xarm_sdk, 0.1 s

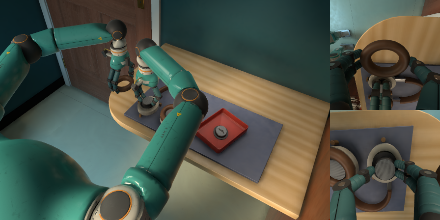R 596 4 63, -1 0 -100, 9 100 0, 37, tips 0 -28 145, 12 26 146, -12 27 147. L 613 127 90, 0 -1 -100, 100 -9 0, 87, tips 0 54 145, 12 -50 147, -12 -50 147. Base. Camera -68 -395 816, 62 30 -72, 46 -89 2
right.set_servo_cartesian([595.9, 4.1, 63.1, 179.8, -0.4, 174.8])
right.set_gripper_position(251)
right.move_thumb(0.0, -28.0, 145.4)
right.move_index(11.5, 25.8, 146.3)
right.move_middle(-11.5, 27.0, 146.8)
left.set_servo_cartesian([612.5, 127.3, 89.7, 179.8, 0.6, 84.6])
left.set_gripper_position(588)
left.move_thumb(0.0, 54.0, 145.5)
left.move_index(11.5, -50.1, 146.6)
left.move_middle(-11.5, -50.4, 146.5)
base.move(0.0, 0.0, 0.0)

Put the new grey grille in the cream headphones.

right.set_servo_cartesian([595.0, 3.6, 60.1, 179.8, -0.4, 173.8])
right.set_gripper_position(150)
right.move_thumb(0.0, -20.2, 143.5)
right.move_index(11.5, 20.0, 144.7)
right.move_middle(-11.5, 21.3, 145.7)
left.set_servo_cartesian([612.8, 127.4, 89.5, 179.8, 0.6, 84.6])
left.set_gripper_position(487)
left.move_thumb(0.0, 17.2, 140.7)
left.move_index(11.5, -20.5, 143.5)
left.move_middle(-11.5, -21.6, 143.5)
